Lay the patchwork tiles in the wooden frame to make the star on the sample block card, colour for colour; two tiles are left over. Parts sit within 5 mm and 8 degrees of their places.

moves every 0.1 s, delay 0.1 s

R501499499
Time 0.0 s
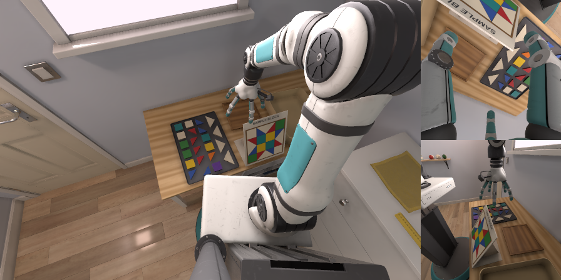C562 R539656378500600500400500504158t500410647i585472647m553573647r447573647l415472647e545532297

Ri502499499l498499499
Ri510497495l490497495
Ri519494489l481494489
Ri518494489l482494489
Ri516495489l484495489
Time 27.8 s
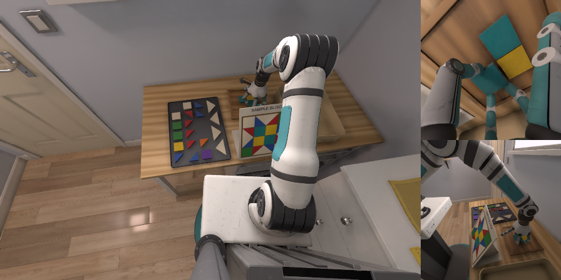C562 R563693413500600499600500508053t500466647i607465634m521529647r480528647l393465634e555565336

hold
hold
hold
hold
R500500499500499498500
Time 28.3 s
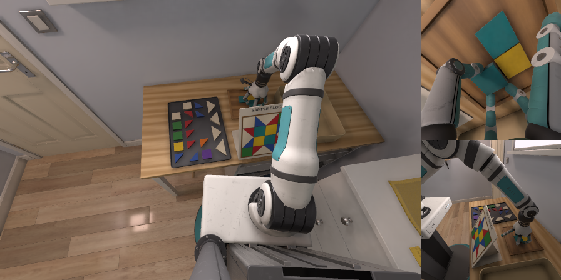C562 R564694414500600500600500507053t500466647i607465635m520529647r479528647l393465635e555565336

R500501499500499496500
R499503499501500495500
R499505499501500494500
R499505499500500494500
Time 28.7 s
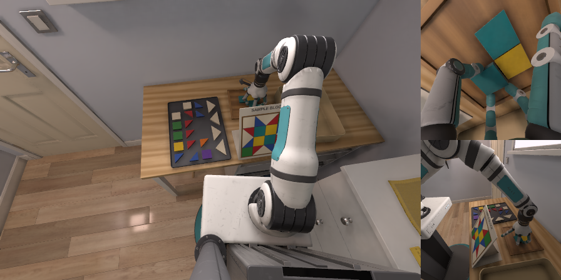C562 R564695414505600501600495507053t500466647i607465635m520529647r479528647l393465635e554565337

R499504499500500496500
R500501500
R501500500t500502499i502499498r500498499l498499498
R502500500t500501500i501500499m500499500r500499500l499500499
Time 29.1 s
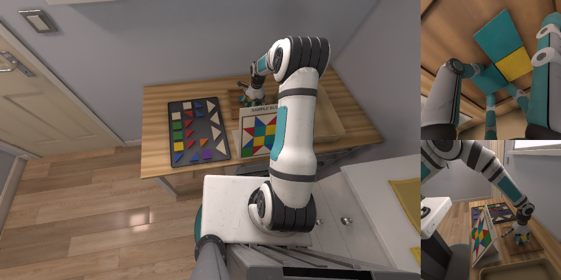C562 R564697414511599501599489508053t500466647i607465635m520529647r479528647l393465635e552566338

Rt500499500i501500500m500501500r500501500l499500500
Rm501501500r499501500
Rt500499500m501501500r499501500
Rt500499500i501500500m501501500r499501500l499500500
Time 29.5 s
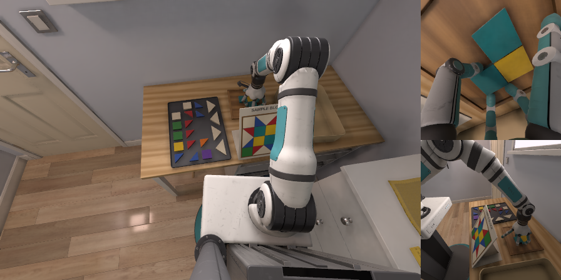C562 R564697414511599501599489507055t500465647i606466635m521529647r479529647l394466635e552566338

Rt500498500i498500501m502502500r498502500l502500501
Ri503499498m501501500r499502500l497499498
Ri504498496r500501500l496498496
Rt500500499i508498493r500500499l492498493
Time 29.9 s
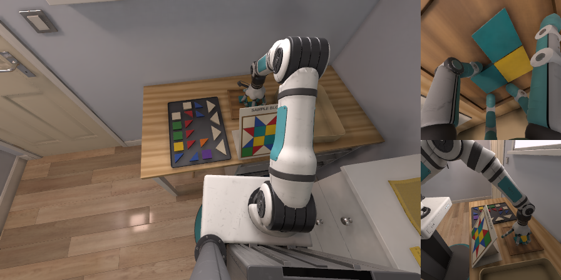C562 R564697414511599501599489507059t500463647i604466637m522531647r478530647l396466637e552566338

Ri507498494m500499500l493498494
R501496499500500502500i504499497l496499497
R501492499500500504500i504499496l496499496
R502489500500500506500i502499498l498499498
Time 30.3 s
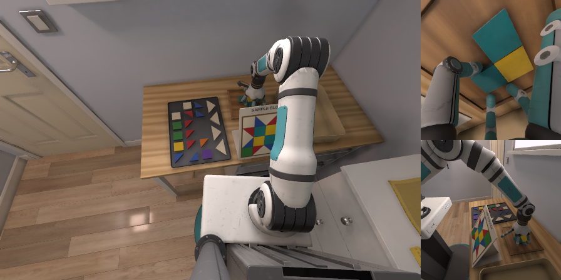C562 R564696414509600501599491508059t500463646i611464631m522530647r478530646l389464631e553566338

R500488498500500506500m499499500
R495489495500500505500t500502500i499500501r501499500l501500501
R484490489499500504500t500501500i500500499l500500499
R470490482t500501500i499500500m499498500l501500500
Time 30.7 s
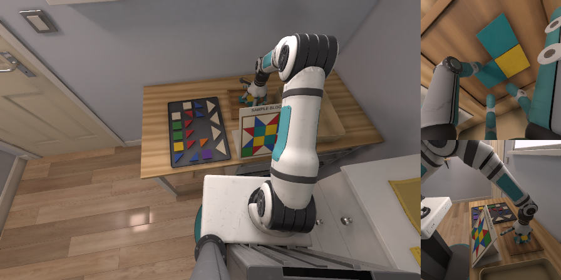C562 R563692414502600501600498508058t500463646i613463629m522529647r478530646l387463629e554563336

R458490476500499500500i501500499m499500500l499500499
R450492470
R446493467500499500500m500501500
R445494465500499501500
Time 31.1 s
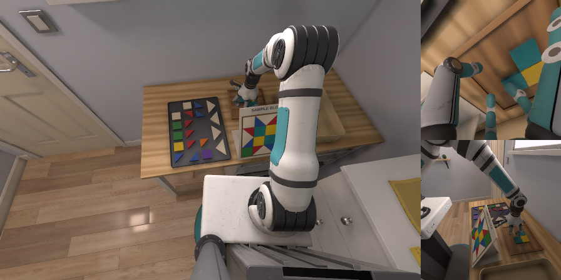C562 R549689406500600500600500508056t500464646i612464629m521529647r479529646l388464629e546556330

R446495465500499501500
R446496464
R446497463499498500500
R447499463
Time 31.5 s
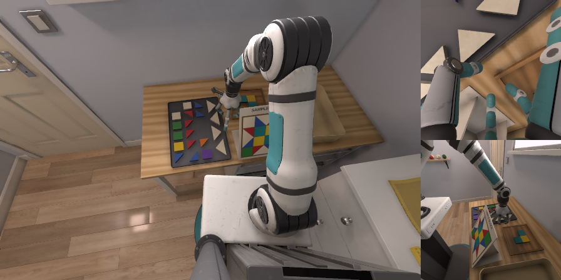C562 R522687390500600501600499510056t500464646i613464629m521529647r479529646l387464629e536548322

R447500463500499501500
R447501463500499501500
R448502462
R448503462499499501500
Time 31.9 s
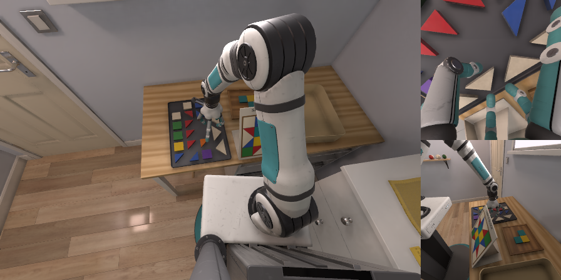C562 R499687374501600501599499512056t500464646i613464629m521529647r479529646l387464629e525545315

R448504462500498501500
R448506463
R450507464
R456507468499499501500
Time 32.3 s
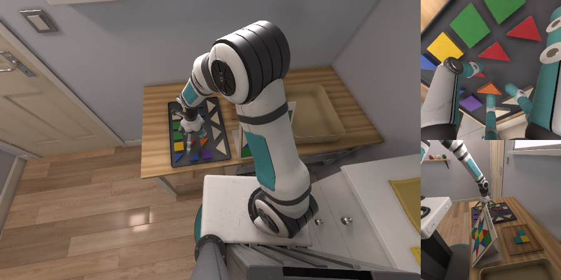C562 R476689358501600501599499514056t500464646i613464629m521529647r479529646l387464629e513546308

R465508474
R477508483
R489507490
R496503496
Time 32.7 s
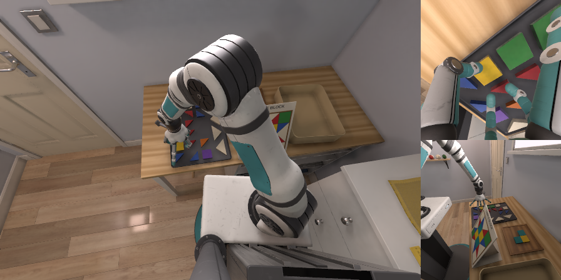C562 R461693347501600500599499515056t500464646i613464629m521529647r479529646l387464629e505549305

hold
R501499500
hold
R501501500
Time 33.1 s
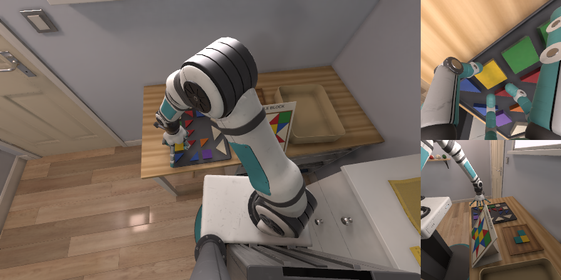C562 R459694347500600500599500515056t500464646i613464629m521529647r479529646l387464629e504549305

R501504499
R501506499
R501507499
R501507500
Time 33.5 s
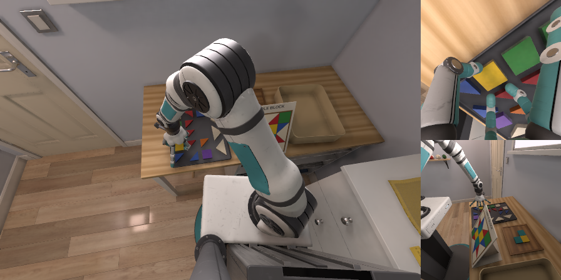C562 R459696347500600500599500515056t500464646i613464629m521529647r479529646l387464629e503550306

R501505499
R501502499t500503500m498497500r501498500
R501501499t500504500m497495500r503496500
Rt500504500
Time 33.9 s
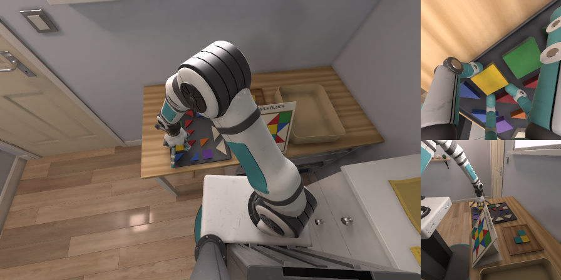C562 R459698347500600500599500515055t500465646i613464629m521529647r479529646l387464629e502552307

Rt500501500m499498500r500499500
Rt500502499i498500502m500499499l502500502
Ri496501503l504501503
Rt500502499i496501504l504501504
R501498499i498501502m500498499
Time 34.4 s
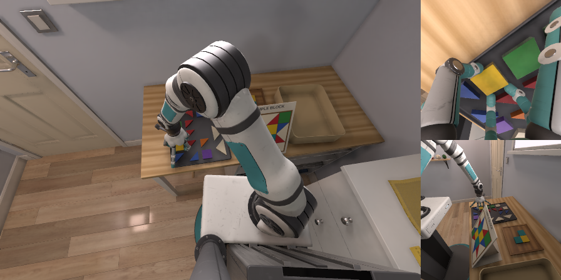C562 R459699347500600500599500515053t500466647i611464630m520528647r480528647l388464630e502552307

R501495499i498501502l502501502
R501491499i499500500l501500500
R501488499
R503487501
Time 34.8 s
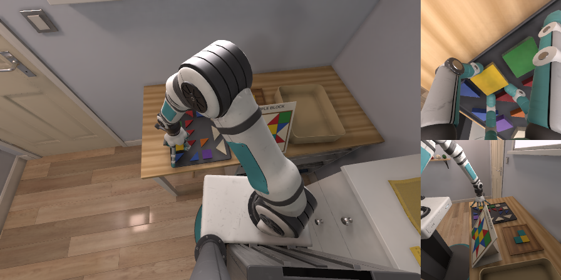C562 R459697347500600500599500515053t500466647i607465634m520528647r480528647l393465634e503551306

R508489505
R517492511
R529493520
R541494529500501500500
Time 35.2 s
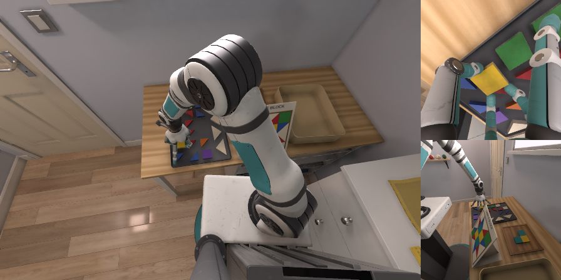C562 R463693349500600500599500515053t500466647i605466636m520528647r480528647l395466636e506548306

R549495534
R553495537500502500500
R554496539
R554497539501501499500
